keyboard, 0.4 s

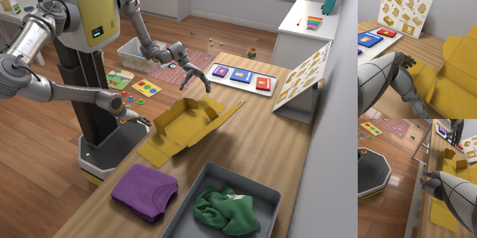R -237 829 804, -17 97 -17, 69 24 68, 40, tips 30 104 101, 29 155 105, 5 165 110, -18 153 110. L 88 780 1059, -4 70 -71, -98 -18 -12, 104, tips 7 24 127, 25 -122 129, 6 -122 130, -12 -124 126. Base. Camera 1633, 0 68 73, 100 0 0

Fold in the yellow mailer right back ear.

R> a14 r12 s39 k1 q2 j1 L> a10 r10 s14 i7 e8 l1 thumb 0 1 -1 index 0 -1 0 middle 1 0 0
